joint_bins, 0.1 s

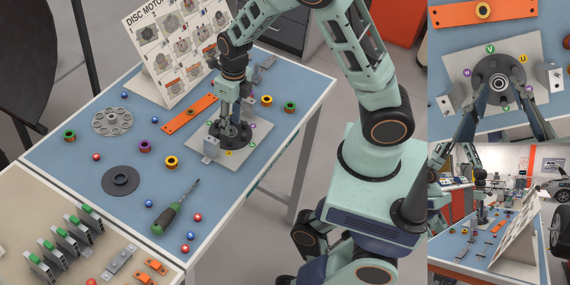R joints -15 28 -32 125 26 34 -23, 407 -86 54, 0 0 -100, -22 -97 0, 45. Torso joints 389. Base. Camera 122 829 1039, 23 -63 -75, -94 -35 1

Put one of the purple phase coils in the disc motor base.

126 121 122 126 121 136 133 84 128 128 128 128
